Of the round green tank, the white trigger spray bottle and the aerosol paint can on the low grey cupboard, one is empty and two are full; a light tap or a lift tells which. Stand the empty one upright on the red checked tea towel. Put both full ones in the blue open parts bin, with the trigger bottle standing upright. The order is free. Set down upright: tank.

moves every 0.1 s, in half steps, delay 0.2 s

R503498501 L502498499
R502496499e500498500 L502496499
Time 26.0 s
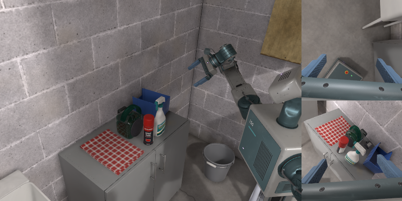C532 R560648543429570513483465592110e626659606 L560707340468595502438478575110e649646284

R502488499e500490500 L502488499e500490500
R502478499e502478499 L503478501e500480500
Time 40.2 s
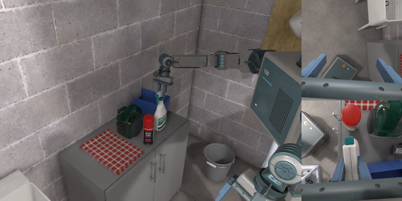C532 R522694568491598485416501554024e615646597 L559646341468595502438478575110e649584285

hold
hold
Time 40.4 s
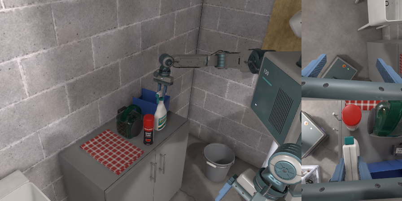C532 R523694568491598485416501554024e616646597 L559646341468595502438478575110e649584285

R502472506501504502500
R498450513501510502500
R493416528501518502500
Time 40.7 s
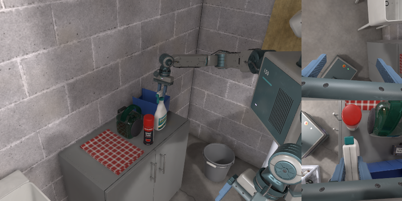C532 R523693568491598485416501554024e616645598 L559646341468595502438478575110e649584285

R490392537502524499500
R483378555503530501500
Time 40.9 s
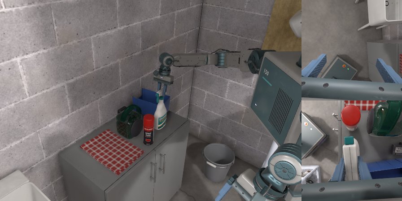C532 R522690569490598485417500556024e616640600 L559646341468595502438478575110e649584285

R478380571503534501500
R470398593503536501500
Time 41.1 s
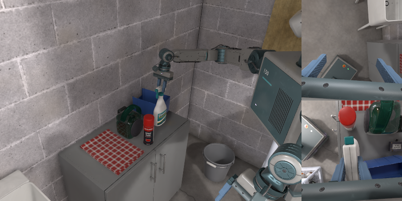C532 R521682572490598486421501562024e614633602 L559646341468595502438478575110e649584285

R464422612503536501500
R458450624501536502500
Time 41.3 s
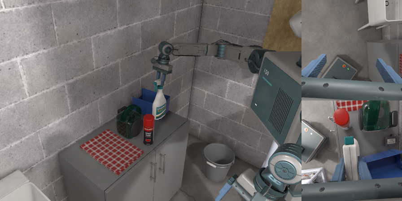C532 R519674578489598487427501569024e614628603 L559646341468595502438478575110e649584285

R454472632499536503500
R454486636499534503500
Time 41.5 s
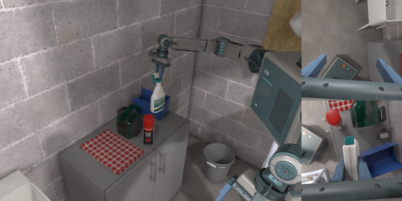C532 R517669584488599489432500574024e612628602 L559646341468595502438478575110e649584285

R456492636500534500500
R456494636500532500500
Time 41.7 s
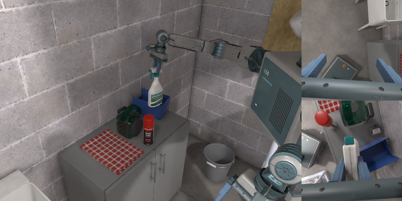C532 R512666598486599490442500581024e607634600 L559646341468595502438478575110e649584285

R456498631500532500500
R457512627498532501500
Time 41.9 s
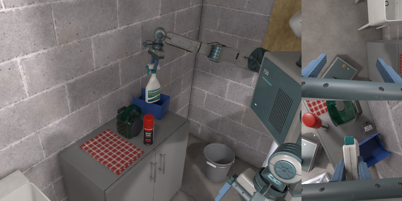C532 R508666609485599492450499586024e600638597 L559645341468595502438478575110e649584285

R462532617498530501500
R470566593498522501500
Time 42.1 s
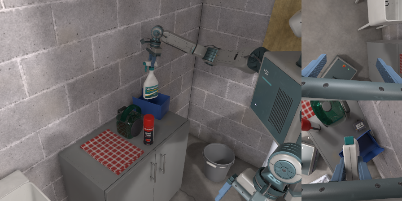C532 R504666620484599493457499590024e592640593 L559645341468595502438478575110e649584284

R481596562500516500500
R490620533
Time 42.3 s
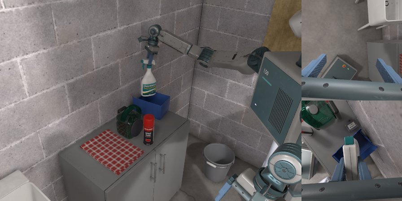C532 R501669630483598494465500594024e585640590 L559646341468595502438478575110e649584284

R500630513
R504626501
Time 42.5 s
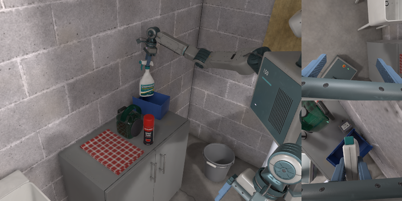C532 R499678635483598495469500595024e583642587 L559646341468595502438478575110e649584284

R505614496
R506590494
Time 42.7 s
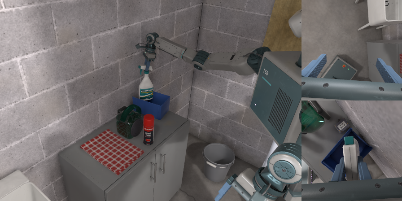C532 R498689636483598495470500595024e582644586 L559645341468595502438478575110e649584284

R504568494499500498538
R504538494
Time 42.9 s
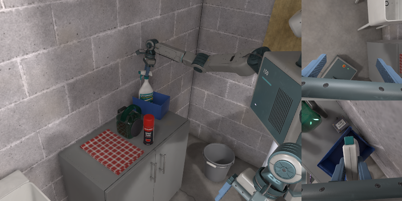C532 R499698636483598495470499595024e581647584 L559645341468595502438478575110e649584284

hold
hold
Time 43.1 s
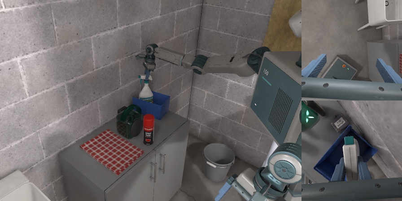C532 R499704636483598495470500595025e580648583 L559646341468595502438478575110e649584284

hold
R504500499
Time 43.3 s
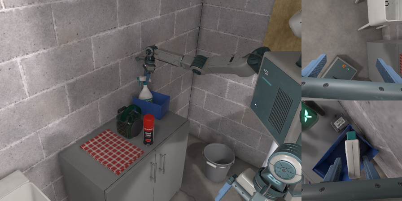C532 R499705636483598495470500595062e579648583 L559646341468595502438478575110e649584285

hold
hold
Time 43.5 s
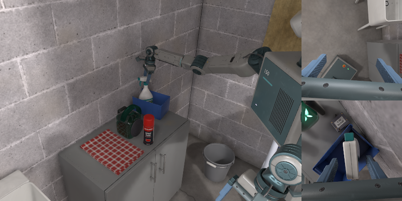C532 R499705636483599495470500595062e579648582 L560646340468595502438478575110e649584285

hold
hold
